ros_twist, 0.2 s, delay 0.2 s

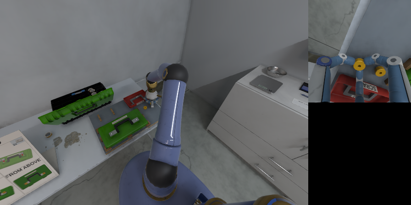R 462 -324 34, 1 1 -100, 16 99 1, 22, tips 0 -20 132, 17 9 132, -16 9 132. Base. Camera -2 96 724, 49 -47 -73, -69 -72 0

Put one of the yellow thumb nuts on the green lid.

twist: {linear: {x: -0.017, y: 0.055, z: 0.177}, angular: {x: -0.04, y: 0.02, z: 1.45}}
gripper: {position: 0.008}
thumb: {thumb_x: 0.000, thumb_y: 0.000, thumb_z: 0.000}
index: {index_x: 0.000, index_y: 0.000, index_z: 0.000}
middle: {middle_x: 0.000, middle_y: 0.000, middle_z: 0.000}
cmd_vel: {linear: {x: 0.000, y: 0.000}, angular: {z: 0.00}}
